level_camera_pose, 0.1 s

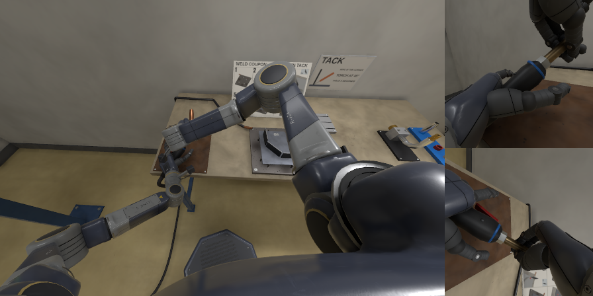R -133 526 439, 42 83 37, -66 0 75, 0, tips 17 50 120, 24 54 125, 5 45 121, -10 43 56, -22 42 51. L -219 630 402, 12 66 74, 69 48 -54, 56, tips 102 -18 85, 24 -130 110, 5 -47 114, -11 -47 111, -25 -54 108. Base. Camera 648, 0 81 58, 100 0 0
R467631360542583537434500575000t500500500i500500500m500500500r500500500l500500500 L445657350512566574569548446056t500500500i500500500m500500500r500500500l500500500 B500500500

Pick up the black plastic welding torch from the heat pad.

Rt506523487i496483492m499492495 L445657350512566574569548446051m500510491r501510492l506510495
